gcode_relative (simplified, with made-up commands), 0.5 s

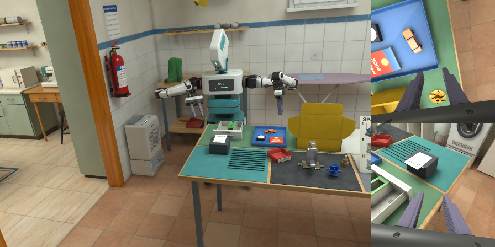R 503 -135 156, 76 32 -57, 39 -92 0, 42. L 402 439 146, 6 12 -99, -98 19 -4, 42. Base. Camera 2432 240 907, -90 -22 -38, -20 97 -9

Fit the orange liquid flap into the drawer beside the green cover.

T1 G91 G1 X-5.9 Y-7.9 Z2.5 A0.1 B-0.1 C-2.6 S42.5
T2 G91 G1 X8.7 Y135.5 Z-19.8 A20.5 B-3.3 C-2.6 S41.8
